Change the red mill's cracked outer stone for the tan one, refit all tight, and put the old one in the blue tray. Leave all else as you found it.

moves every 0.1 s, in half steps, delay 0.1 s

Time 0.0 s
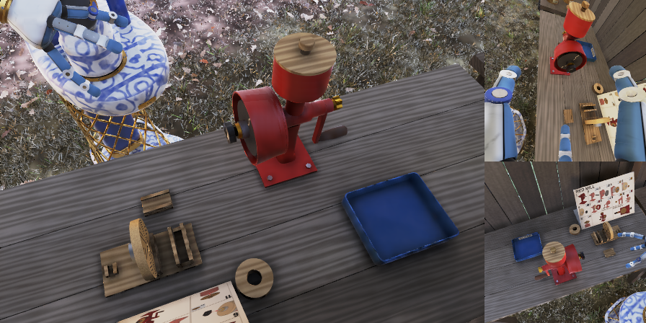C557 R439596370582558499492510401142t500418647i571541647m429541647e393533448

hold
R500494500
R500482500e500482500
R500466500e499464498
R500454500e500456500
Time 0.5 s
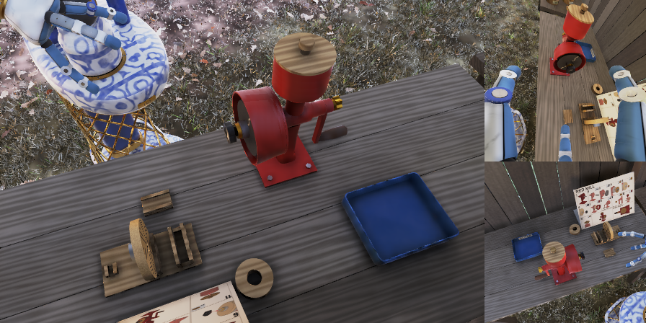C557 R439593370582558499492510401142t500418647i571541647m429541647e393532448

R500448500e501458504
R500450500e501458502
R500458500e500458500
R500460500e499458498
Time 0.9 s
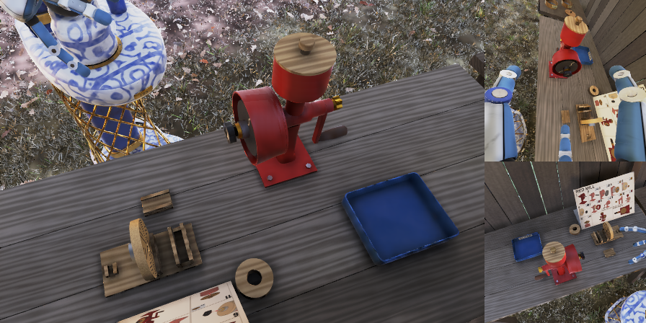C557 R439581370581558499492510401142t500418647i571541647m429541647e393521448

R500462500e499458498
R500472500e500458496
R500488500e500476496
hold
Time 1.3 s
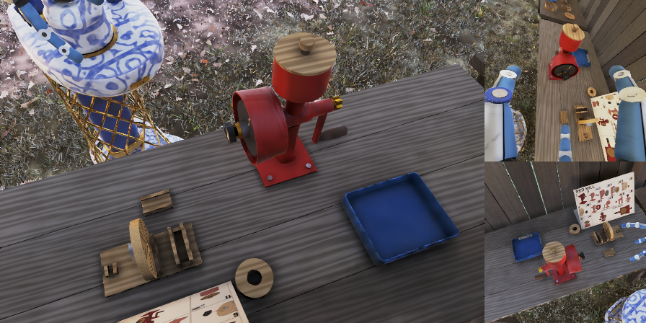C557 R439575370582558499492510401142t500418647i571541647m429541647e393513447

hold
hold
hold
R505508496504500499500t500503500i498499500m502499500
R510520494507500495500t500508500i493496500m507496500
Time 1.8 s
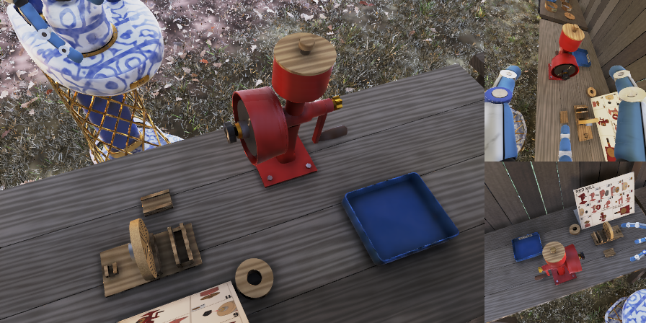C557 R439576370582558499492510401142t500418647i571541647m429541647e393513446

R521540488512498491500t500512500i490494500m510494500
R528558485517496489500t500511500i491495500m509495500
R537574479524496484500t500508500i491495500m509495500
R542582475527496481500t500506500i491495500m509495500
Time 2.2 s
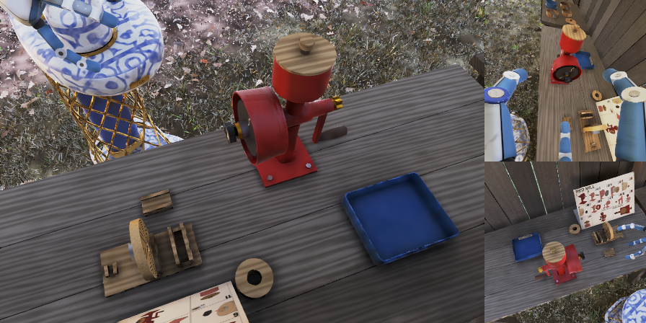C557 R443584368585553506495519402125t500430647i561535647m439535647e393513436

R542586475528496483500t500505500i491495500m509495500
R543588477526496484500t500505500i491495500m509495500
R543588477525496482500t500506500i491495500m509495500
R544588476527496481500t500507500i491495500m509495500
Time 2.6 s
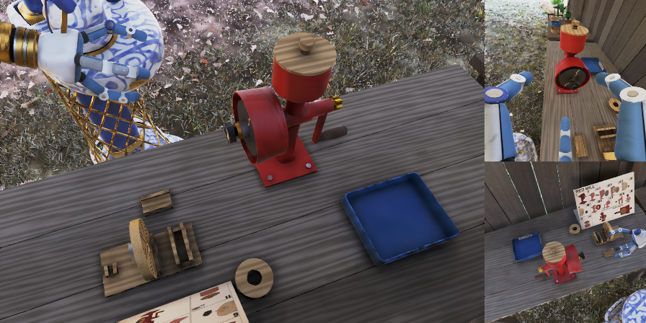C557 R453602363590539519502539408105t500437647i551530647m449530647e395518408

R544586474528498483500t500508500i490494500m510494500
R543586477526498484500t500508500i490494500m510494500
R543588477526496484500t500508500i491494500m509494500
R543586477526496484500t500508500i496497500m504497500
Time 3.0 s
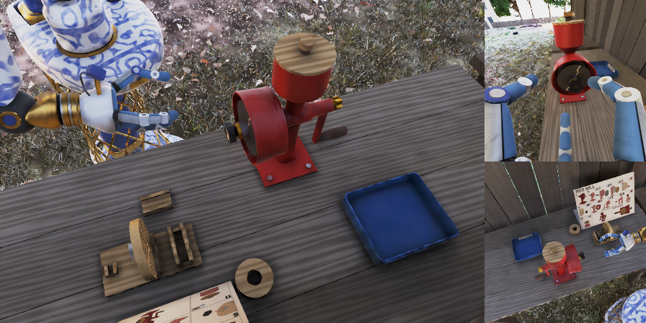C557 R463620358594521528512557418082t500446647i540523647m460523647e399536380

R539578478524498484500t500509500i496498500m504498500
R534566482520498486500t500503499i498499499m502499499
R524546489513500490500t500511498i483491495m517491495
R514528492509500495500t500502500i499500500m501500500
